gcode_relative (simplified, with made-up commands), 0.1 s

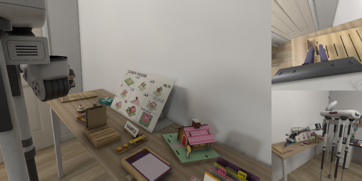R 378 711 896, -7 69 -72, 99 10 0, 17. Base. Camera 206 -673 1301, 50 82 -29, 86 -51 4

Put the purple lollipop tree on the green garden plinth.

G91 G1 X0.0 Y0.0 Z0.0 A0.0 B0.0 C0.0 S0.4
